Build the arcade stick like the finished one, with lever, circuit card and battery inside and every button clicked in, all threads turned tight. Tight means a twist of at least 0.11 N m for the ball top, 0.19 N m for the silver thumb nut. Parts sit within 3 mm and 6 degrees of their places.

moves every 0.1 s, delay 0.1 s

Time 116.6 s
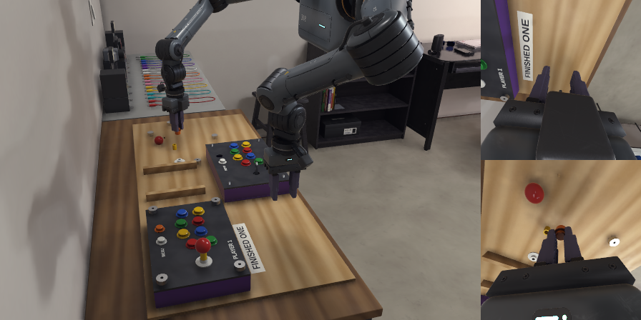C528 R441665614499600500557500582017e471554666 L525652481500600500597500526040e557545425

R540491455e491504480
R539490455
R539489454
R539491454
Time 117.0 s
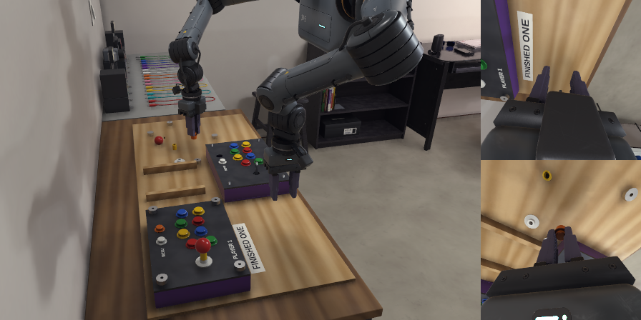C528 R459660594500600500557500582017e467556656 L525652481500600500597500526040e557545425

R539496454
R538502457e492510456
R529509467e496511464
R517513480
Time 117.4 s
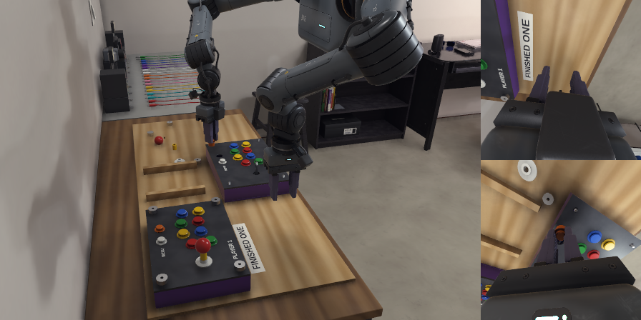C528 R476660574500600500557500582017e464561639 L525652480500600500597500526040e557545425

R508510491
hold
hold
hold
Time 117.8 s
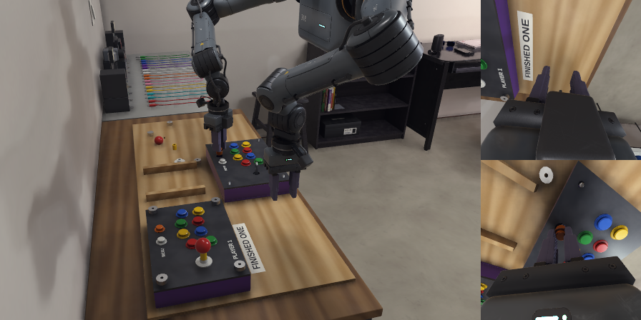C528 R479663571500600500557500582017e464563636 L525652480500600500597500526040e557545425

R500502500
R500505500
R500509500
R500512501
